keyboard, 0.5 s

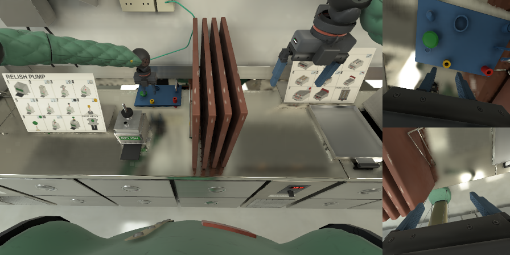R 279 301 362, 0 100 0, 100 0 -2, 110. L -235 672 716, 0 100 -1, 100 0 0, 46. Base. Camera 1646, 0 82 58, 100 0 0

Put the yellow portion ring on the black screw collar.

R> s1 L> f6
